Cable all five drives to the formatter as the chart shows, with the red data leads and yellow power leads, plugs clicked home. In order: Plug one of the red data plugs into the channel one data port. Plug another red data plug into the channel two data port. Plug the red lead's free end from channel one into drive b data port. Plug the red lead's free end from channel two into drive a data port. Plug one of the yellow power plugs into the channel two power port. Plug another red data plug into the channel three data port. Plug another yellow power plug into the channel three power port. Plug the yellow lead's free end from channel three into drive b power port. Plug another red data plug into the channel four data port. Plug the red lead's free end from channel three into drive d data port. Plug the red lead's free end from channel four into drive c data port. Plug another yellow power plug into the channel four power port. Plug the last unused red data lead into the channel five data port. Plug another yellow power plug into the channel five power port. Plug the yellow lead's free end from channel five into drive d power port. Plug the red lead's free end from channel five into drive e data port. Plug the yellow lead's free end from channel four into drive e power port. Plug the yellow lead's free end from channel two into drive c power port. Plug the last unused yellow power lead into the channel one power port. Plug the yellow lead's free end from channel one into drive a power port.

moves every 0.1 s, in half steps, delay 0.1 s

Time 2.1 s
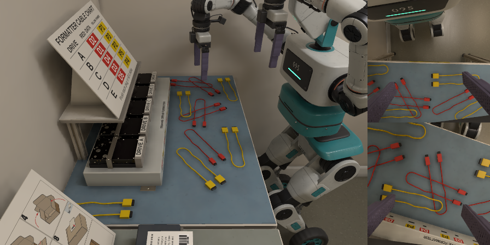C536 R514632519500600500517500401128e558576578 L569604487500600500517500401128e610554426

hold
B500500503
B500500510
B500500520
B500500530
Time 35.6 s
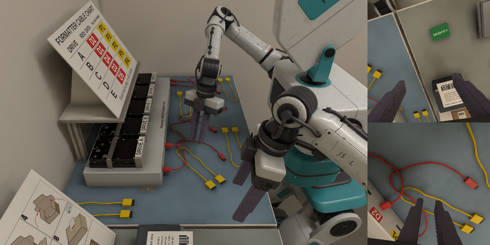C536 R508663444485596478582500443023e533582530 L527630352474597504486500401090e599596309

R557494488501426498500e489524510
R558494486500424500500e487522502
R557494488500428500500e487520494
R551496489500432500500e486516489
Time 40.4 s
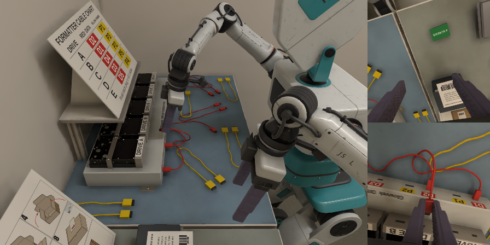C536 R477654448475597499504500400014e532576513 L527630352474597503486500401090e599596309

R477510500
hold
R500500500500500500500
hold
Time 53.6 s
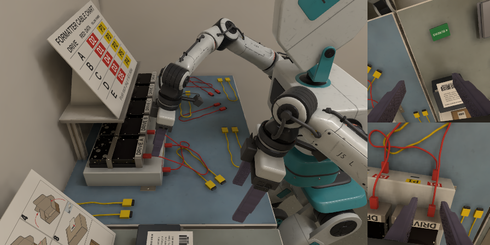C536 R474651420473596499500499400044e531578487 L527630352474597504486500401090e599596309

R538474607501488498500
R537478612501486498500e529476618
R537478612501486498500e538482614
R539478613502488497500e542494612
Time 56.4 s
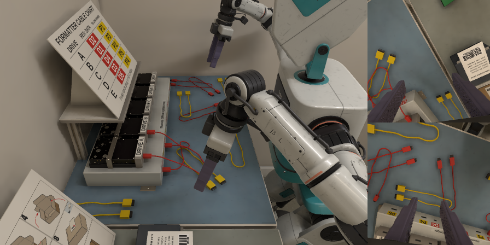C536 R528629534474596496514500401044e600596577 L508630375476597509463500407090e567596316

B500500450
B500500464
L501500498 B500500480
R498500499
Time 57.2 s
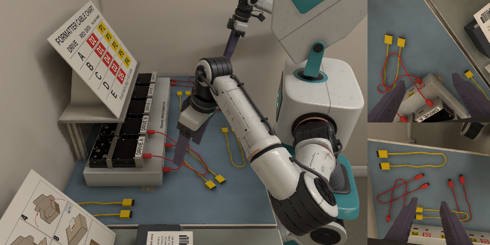C536 R544629546474596500498500400044e622595577 L498630393478597513448500415090e547596324

hold
L503502502500512500460
L507506504500528500460
L512508507500544500460
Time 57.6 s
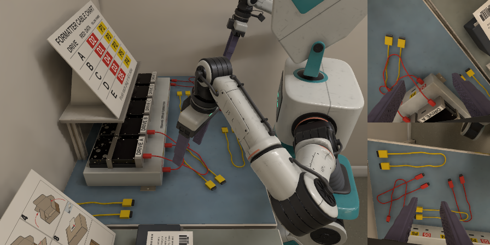C536 R544629546474597500497500400044e622595577 L499630393478597514445500416090e547596324

L516510512500558500500
L518514513500568500500
L519514514500572500500
L520514512500574500500e497504501
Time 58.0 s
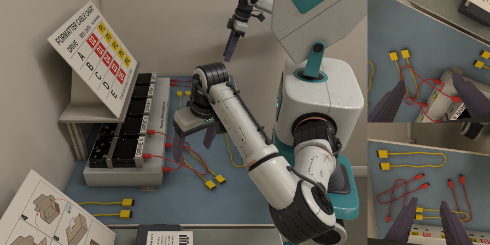C536 R544629546474597500497500400044e622595577 L502633396487597522412500452090e547600323

L520512512500574500460e495498504
L519512514500574500470e489498507
L519514514500574500500e485496510
L519514514500576500500e483490513
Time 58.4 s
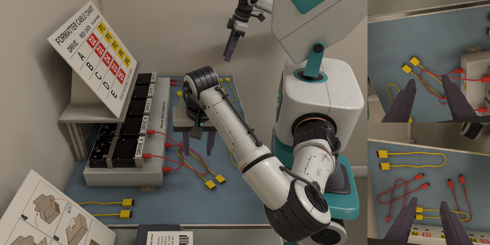C536 R544629546474597500497500400044e622596577 L507636399501597526400500506050e545601324

L519514514500576500500
L520514512500574500500
L520514512500574500500
L519514514500574500500
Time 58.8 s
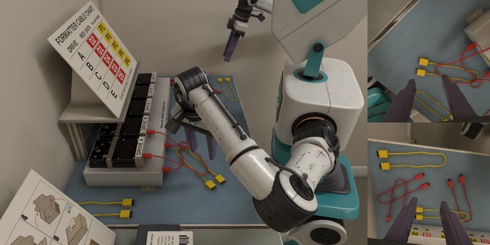C536 R544629546474597500497500400044e622595577 L511639402515597521419500559050e541599328

L519514514500574500500e475486525
L519514514503574499500e476484528
L520514512503574499500e476486528
L520514512500574500500
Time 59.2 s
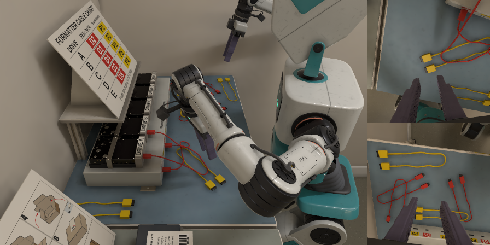C536 R544629546474597500497500400044e622595577 L516642405524597510464500593032e535596333

L519514514500576500500
L519514514500576500500
L520514512500574500500e476490532
L520514512502574501500e480488532
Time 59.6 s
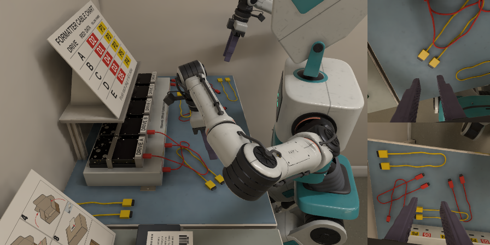C536 R544629546474597500497500400044e622595577 L520645407526597494520500598032e528594341

L519514514502572501500e479492534
L518512513500568500500e479496531
L516512512500564500500e482496529
L514510508501550498500
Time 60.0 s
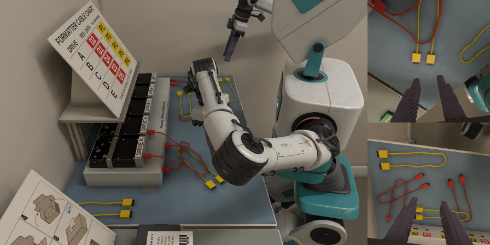C536 R544629546474597500497500400044e622595577 L524648410519597482568501574032e524592348

L510506506501534498500
L505502503500516500500
hold
L500500500
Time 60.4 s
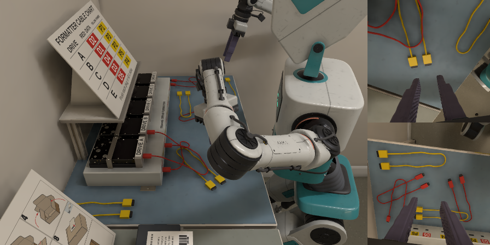C536 R544629546474597500497500400044e622595577 L526649412515597479582500557032e522592351

hold
L502502497
L511506486
L520514470
L526538462500498500500
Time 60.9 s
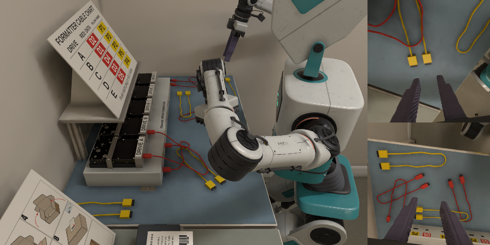C536 R544629546474597500497500400044e622595577 L527649411515597479582500558032e522593350

L525566463e514534457
L515588479e505534473
L504596493e493536489
L500584500
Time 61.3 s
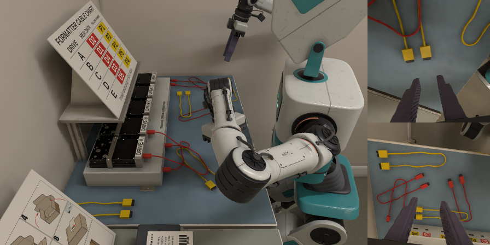C536 R544629546474597500497500400044e622595577 L532663403515597479581500558032e525599342

L499562502
L494538510502500501500
L486520519
L480508525
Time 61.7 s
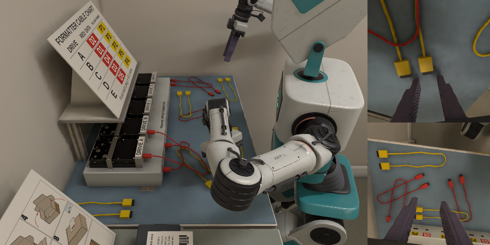C536 R544629546474597500497500400044e622595577 L531677404515597479581500558032e522605344

L478502529
L479498531
L481498528
L488500516
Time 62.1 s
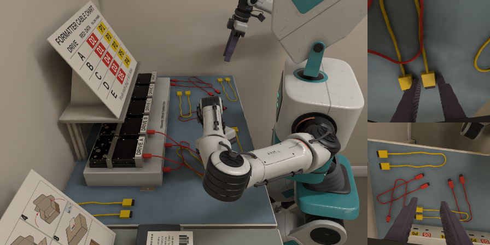C536 R544629546474597500497500400044e622595577 L527678410515597479581500558032e518605350

hold
hold
L500500500500500500468
hold
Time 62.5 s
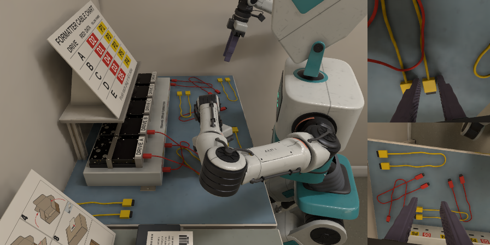C536 R544629546474597500497500400044e622595577 L525678412515597479581500558032e517605352

hold
hold
hold
hold
L488496516e493492515
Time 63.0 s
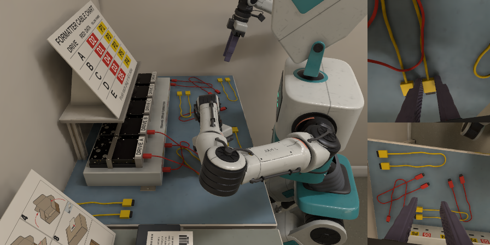C536 R544629546474597500497500400044e622595577 L525678412515597479581500558023e517605352

L476490532e487486529
L476462535e489478533
L481428528e499466521
L490400517502498501500e509456512
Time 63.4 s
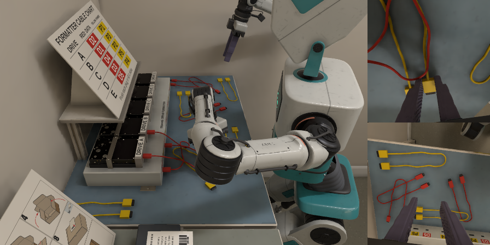C536 R544629547474597500497500400044e622595577 L521672418515597479581500558023e515602357

L501392510502492501500e516452505
L522410511500468500500e517456503
L540436519498444499500e516464500
L550468526498430499500e515474498
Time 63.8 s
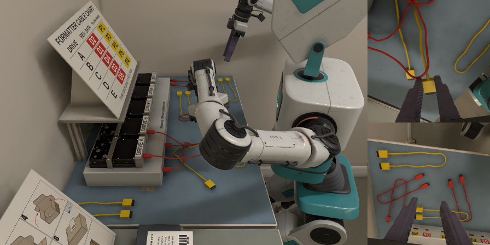C536 R544629546474597500497500400044e622595577 L523651421518597483570500571023e518592358

L555490529500424500500e516482489
L554500531501422498500e516486482
L549504532501420498500e518484483
L538510535501420498500e516486486
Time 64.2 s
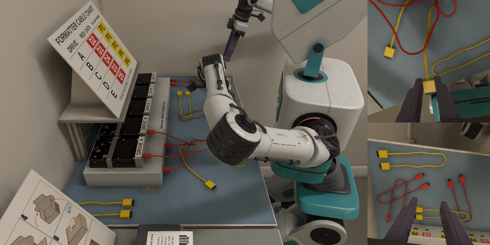C536 R544629546474597500497500400044e622595577 L533649427524597493528500596023e521587356

L525514539501422498500e513488489
L511520547501422498500e510486499
L498526553500420500500e506484509
L487530555500420500500e502482515
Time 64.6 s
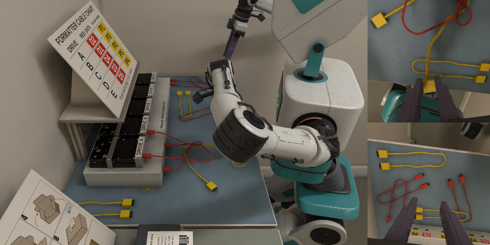C536 R544629546474597500497500400044e622595577 L539653437524597510462500592023e524584355

L482534557502422501500e503478523
L479536557502422501500e504472533
L477534556502422501500e506468541
L473530552502422501500e509462547
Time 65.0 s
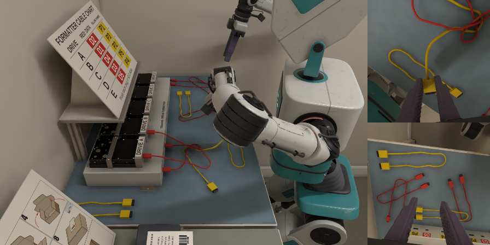C536 R544629546474597500497500400044e622595577 L536660448516597520421500561023e525579360

L467526546500420500500e514458553
L462520535500420500500e522456553
L454512526501422503500e526456549
L447504514501422503500e531458545
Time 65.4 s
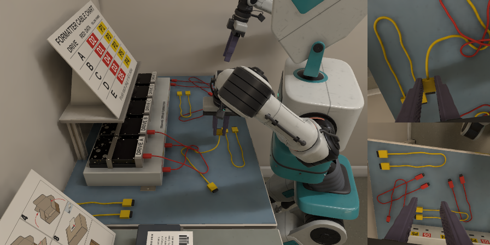C536 R544629546474597500497500400044e622595577 L528666458500597526400500499023e528570372

L442500507500420500500e524470538
L440498503500420500500e509488531
L438496502500422500500e500496531
L438496502502422501500e494502534
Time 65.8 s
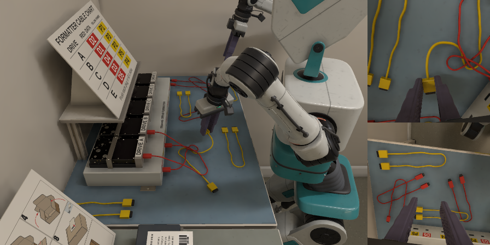C536 R544629546474597500497500400044e622595577 L517666460487597522414500449023e532564380

L438496502501420503500e497500540
L438498502499422502500e492506544
L436500501500424500500e486512546
L433512502502430501500e470530538
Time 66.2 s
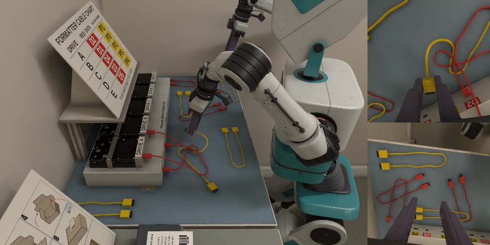C536 R544629546474597500497500400044e622595577 L502665461476597509464499407023e531565388

L432524501501442503500e456548530
L443532501500466500500e461546518
L461532499500488500500e471536508
L481520500e483522501
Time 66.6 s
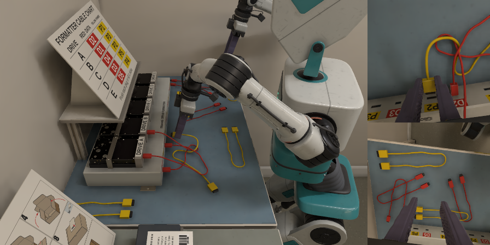C536 R544629546474597500497500400044e622595577 L489671461475597500499499400023e523573394

hold
L500500500
hold
L498500499
L493500500500498500500
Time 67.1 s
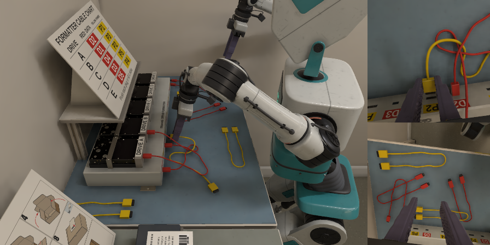C536 R544629546474597500497500400044e622595577 L487672461474597500499499400023e521576395

L487500502502496501500
L486500501
L484500500500498500500
L482500499
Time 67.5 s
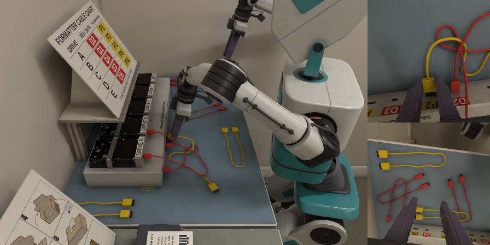C536 R544629546474597500497500400044e622595577 L486672461474596500500500400023e520576395

L479500499
L475500499
L472500499
Le493510496
